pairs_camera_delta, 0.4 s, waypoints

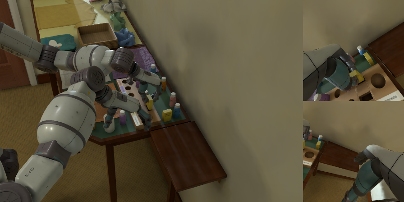R -92 84 1231, -3 73 68, 100 -1 6, 119, tips 21 -14 152, 30 130 154, 6 130 155. L -7 -11 1549, -2 74 67, -95 20 -26, 13, tips 21 -41 153, 30 -75 154, 6 -75 154. Base. Camera 1134, 3 -73 -68

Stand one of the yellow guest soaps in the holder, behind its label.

R: position x=+0 y=+0 z=+0 | L: position x=-1 y=+4 z=+2 rotation rx=+0.2 ry=+1.5 rz=+1.3 grip=-13 thumb thumb_x=+0 thumb_y=-9 thumb_z=-3 index index_x=-1 index_y=+5 index_z=-2 middle middle_x=+0 middle_y=+3 middle_z=-1 | base forward=+0 left=+0 turn_left=+0.0
